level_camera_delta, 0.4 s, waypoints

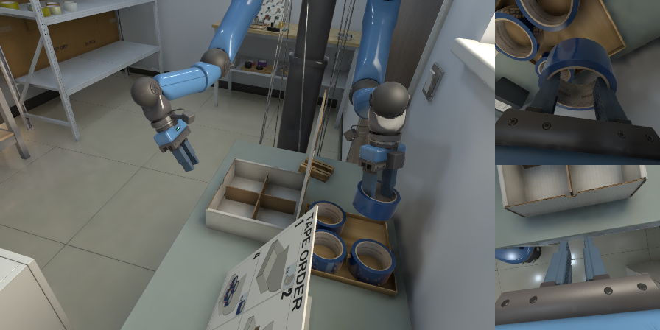R -127 504 685, 48 87 -13, -26 0 -97, 22. L 343 455 535, 10 95 -29, 90 4 43, 50. Base. Camera 607, 4 59 81, 100 -7 0

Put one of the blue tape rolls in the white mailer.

R500500500500500500500 L460399489488499506503 B500500500
